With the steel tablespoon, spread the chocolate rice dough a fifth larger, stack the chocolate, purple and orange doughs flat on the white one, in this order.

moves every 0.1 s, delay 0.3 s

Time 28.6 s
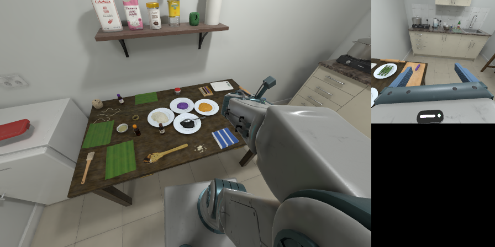C549 R590575344589532534539487409110e527518244

hold
R500497500
R500490500e500491500
R500482500e500482500
R500477500e500478500
R500476500e500479498
R500477500e500479499
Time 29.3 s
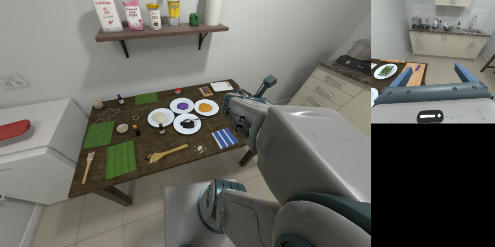C549 R590574344589531534539487409110e527518243

R500483500e500478502
R500492500e500484503
hold
R500500500
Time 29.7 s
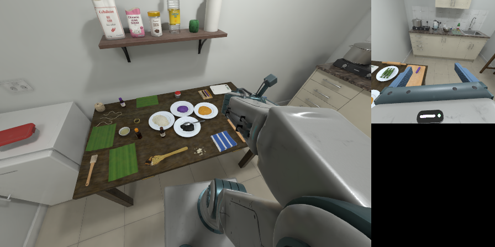C549 R590574344589532534539487409110e527518243

hold
hold
R500500500508503503460
R500500500517506506460
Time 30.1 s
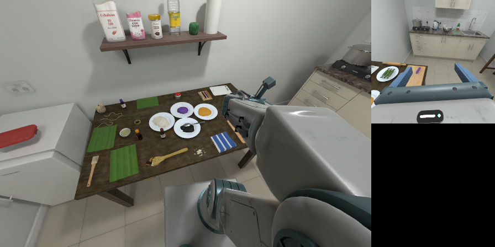C549 R590575344589532534539487409110e527518244

R500500500526509510460
R501500500533512513460
R501499500537513515500
R500500500538513515500
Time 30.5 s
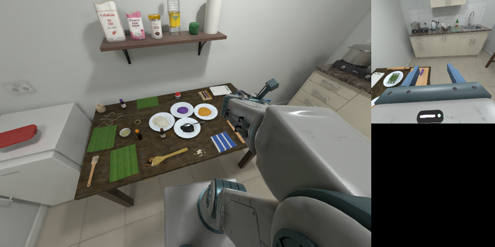C549 R590575344589531534534505406062e527518244

R500500500539514515500
R500500500537514514500
R500500501530511511500
R499501501522508509500
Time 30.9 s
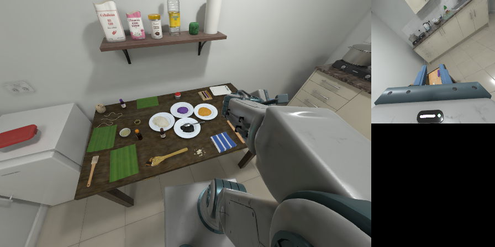C549 R590575344588532534506565424031e527518244

R496508505515505509500
R492515511511503511500
R489521516510503513500
R487524518510503514500
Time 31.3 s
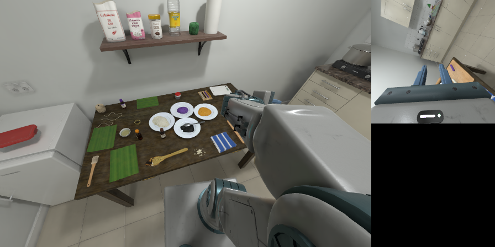C549 R590575344588532534488586450031e527518244

R486525519511503515500
R486525519511504516500
R487525518510504516500
R487526519510504515500
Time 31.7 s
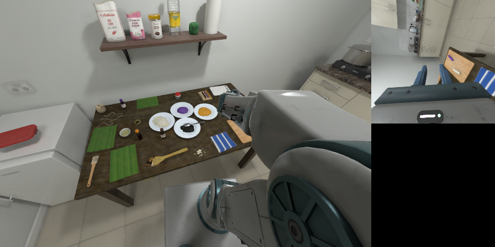C549 R585584351583543536470588464031e529516251

R486525519510505515500
R486525519510505516500
R486525518509506516500
R487525518509506516500
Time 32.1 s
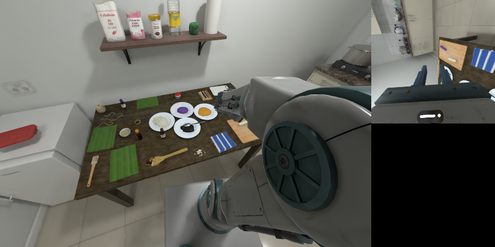C549 R578597360573556538446582482031e531514263

R486525519509506516500
R486525518508506516500
R486525518508507516500
R487525519508507516500
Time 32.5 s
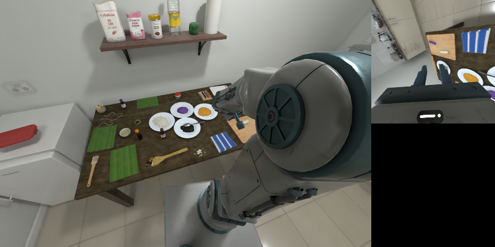C549 R572608367562567540427569499031e533514273

R487525519507507516500
R487525518507508516500
R486525518506508516500
R486525518506508516500
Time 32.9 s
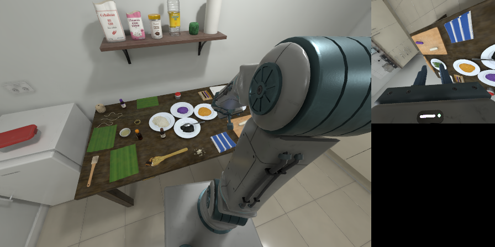C549 R567617374552574542415552512031e535515281

R486525519506508516500
R486525518505508517500
R486525518504509517500
R487524519504509516500
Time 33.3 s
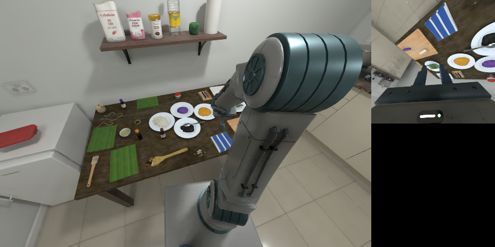C549 R561628382539581544408530527031e537517292

R486525519504509516500
R486525518504509517500
R486525518503509517500
R487524519503509516500
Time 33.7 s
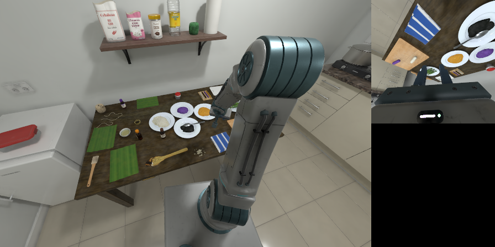C549 R555639390525586545409506540031e539520304

R487524519502510516500
R486524518502509516500
R487524518501509517500
R486525519501509517500
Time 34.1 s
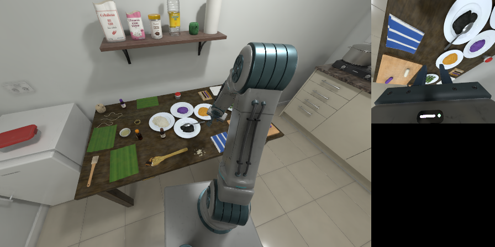C549 R549651399509589546419480554031e542527319

R488525519500510516500
R486525519500509516500
R487524519499509517500
R487524518499509517500
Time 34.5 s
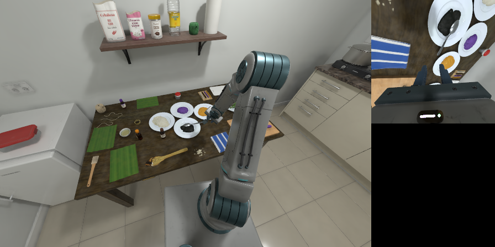C549 R543662407494588546434461565031e550536330

R488524518499509517500
R486525519498509516500
R487525519497509516500
R487524518497509516500
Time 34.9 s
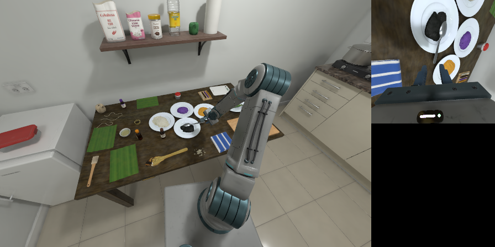C549 R538672413480586547452450572031e561546336

R490520515498507514500
R492514511499505511500
R496507506500503506500
hold
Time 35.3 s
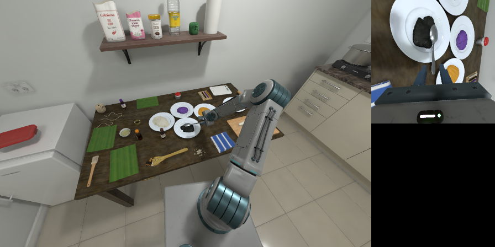C549 R532683422466582546477445580031e579567343

R499500500
hold
R501502501500500499500
R505509505502502497500
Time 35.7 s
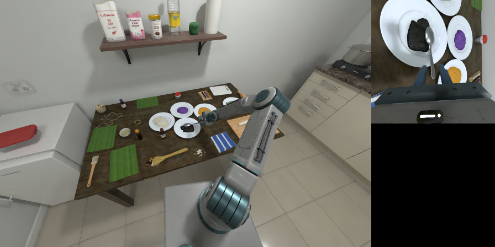C549 R531685423463580547482444581031e582571344

R511517511505505494500e451489520
R516522517508507491500
R518523521509508490500
R517522522508507491500
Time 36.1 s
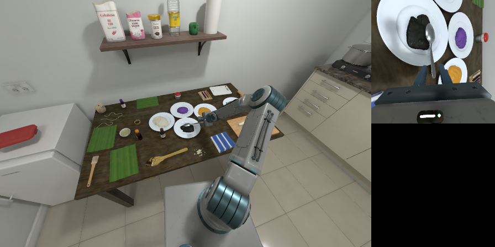C549 R533689426468580551482442580031e572569348

R512521519505505493500
R505518516503503496500
R500515513
R499509507
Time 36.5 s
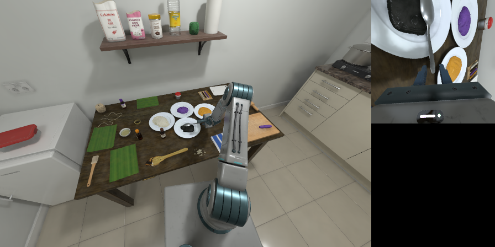C549 R539697433481577561481437575031e554571356

hold
hold
R500502501500500500469
hold
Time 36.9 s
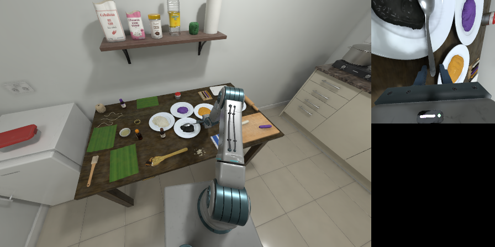C549 R539702437484577562481436574031e549578360

hold
hold
hold
hold
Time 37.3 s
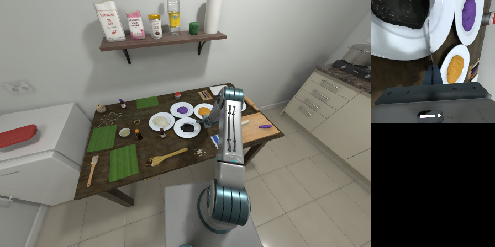C549 R539702437484577562481436574002e549578360

R499492493496504499500
R497484487491508498500
R494482484488511498500
R493489482486513499500
R493493483486513500500
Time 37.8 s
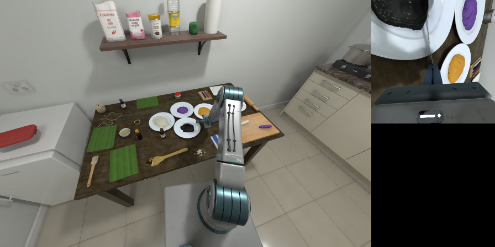C549 R539700435487579560484439577001e548576359

R492493482486513500500
R492494482485513500500
R492495482485513501500
R493497483486514502500
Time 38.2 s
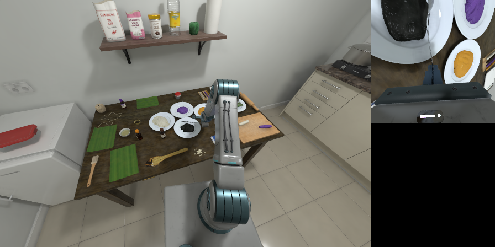C549 R536696428497589545499455589001e540567356

R492497484486514503500
R491497484486513503500e504501501
R492498484486513504500e507503502
R493499484486513505500
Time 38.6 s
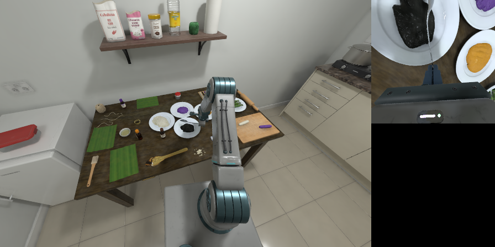C549 R533694421503597525518475595001e535564355

R492500485487513505500
R492501485487513506500
R492501484487513506500
R492501484488513507500
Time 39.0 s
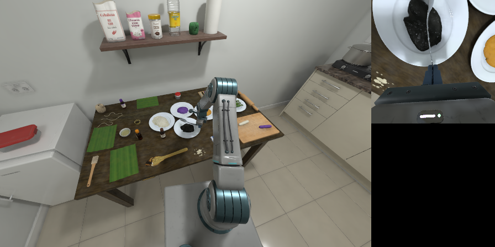C549 R529693414500600504537496593001e537565355

R491501484488513508500
R492501485488513509500
R491502485489513509500
R491502484490513509500
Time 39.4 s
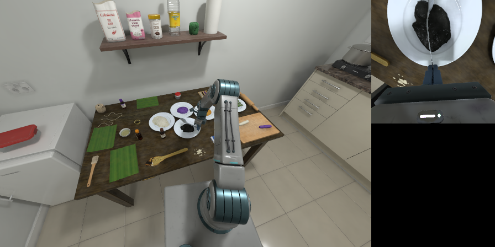C549 R525693407490599487554516583001e540567356

R490502484490513510500
R490503484490513511500
R490503484490513511500
R489503484491513512500e525511499
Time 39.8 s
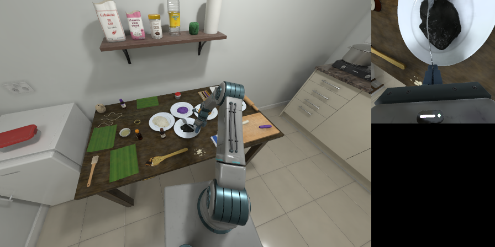C549 R521694400471592474566539565001e548572358

R488504484492513512500e528512498
R489505484493513512500
R489504485493513512500
R490503487494512510500
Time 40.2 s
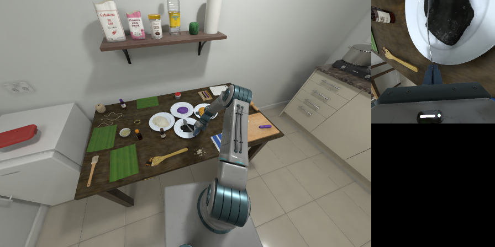C549 R516696393451582470568557545001e558577357

R492503489495509508500
R495501494497505505500
hold
hold
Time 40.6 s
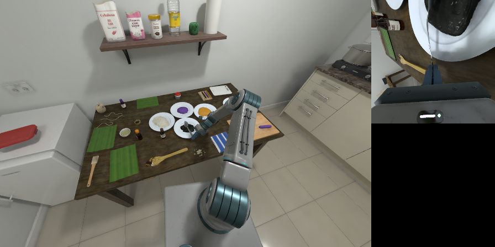C549 R512697387435571472565570528001e567581356

hold
R499505498
R498511496
R497513495
R497511496
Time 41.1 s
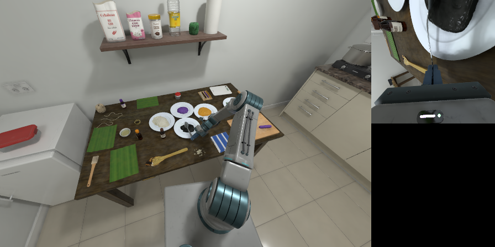C549 R511697387434570473564572526001e568583356

R498507497
hold
hold
hold
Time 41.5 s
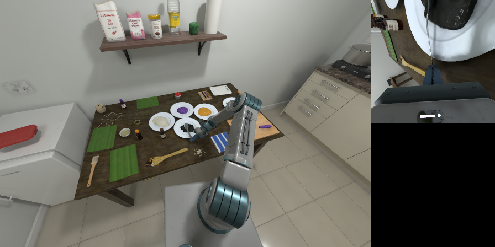C549 R510702385433569473564572526001e568585357

hold
R500500500500500500524
hold
hold
hold
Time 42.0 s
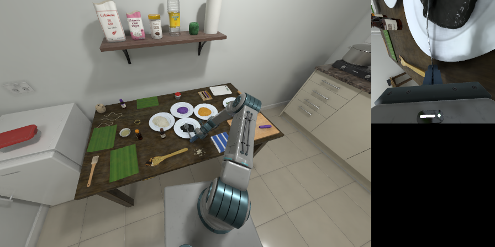C549 R510702385433569473564572526001e568586357

hold
hold
R507492504501500498510
R511484508503501496500
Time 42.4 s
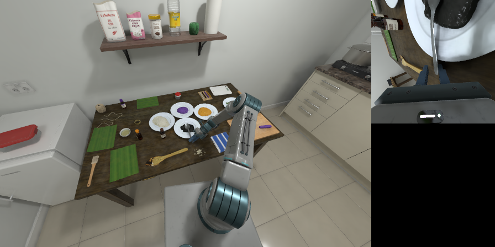C549 R510702385433569473564572526024e568586357

R509484511508503493500
R501490511512505490500
R497494511513506489500
R496496511513506488500
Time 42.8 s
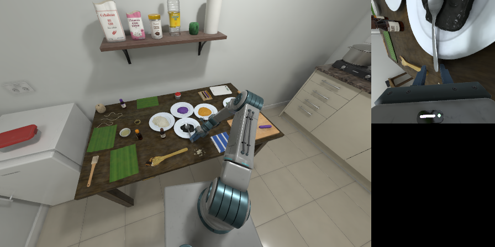C549 R513697388436574478568567528034e567579355

R496497510514506488500
R496497510514506488500
R496497510513506489500
R496497511513506489500
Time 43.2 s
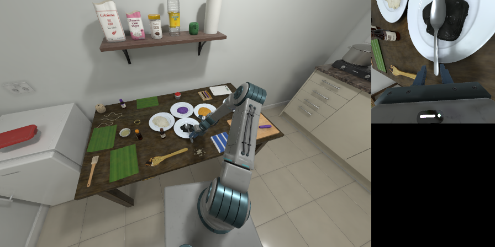C549 R512696392447585496579551533034e564570353

R496496511513506488500
R496495510514506488500
R496495510514506488500
R497495510513506489500
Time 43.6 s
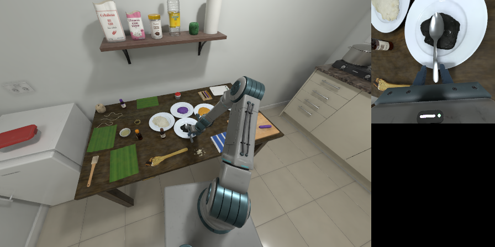C549 R510694397465591520590527533034e556562351

R497495509512505490500e472494501
R497496507510505491500e473496501
R498497504506503494500e483498500
R500499502e493499500
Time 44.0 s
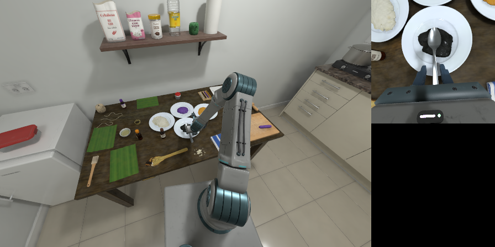C549 R508692401480590538595509530034e549559351

Re498500500
hold
hold
hold
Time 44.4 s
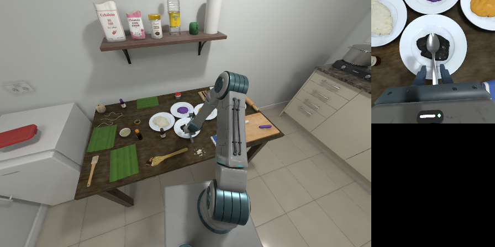C549 R508691402488588545596500526034e542558351

R497507512500504500500
R495514522500507501500
R494519519500506501500
R498518510
R499511503501502500500
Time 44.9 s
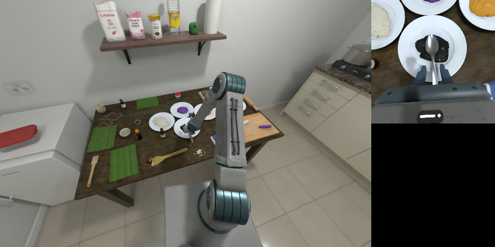C548 R507693406489588546597500523034e540559352

hold
R500500500500500500500
R501499500
hold
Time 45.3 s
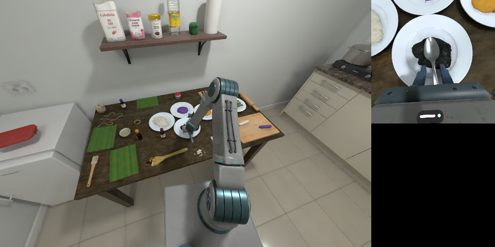C549 R506699409491588546598500518034e538566356

R500500500500500500466
hold
R500500500
hold
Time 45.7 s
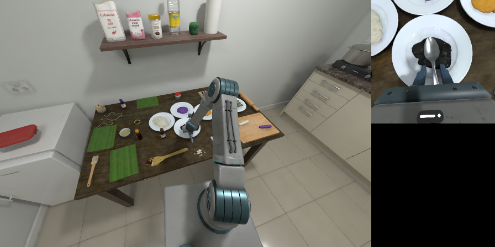C549 R506699409491588546598500518034e538566356

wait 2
R491497508
R484495514
R485499513
R494505508
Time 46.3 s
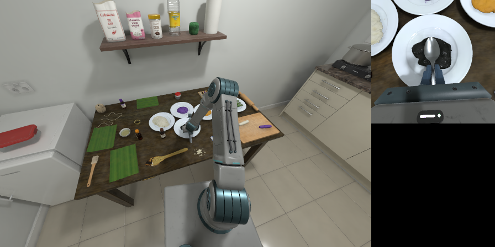C549 R506699409491588546598500518009e536566356

R504507503
R510505500
R513504498
R515504498
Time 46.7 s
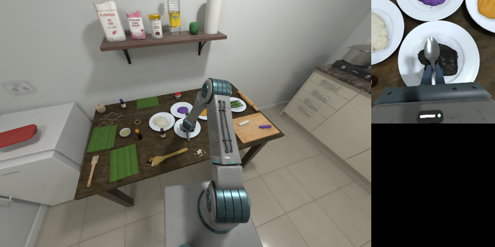C549 R501699414491588546598500518009e531567356

R516504498
R516503497500500499500e509501500
R516503497
R515503498
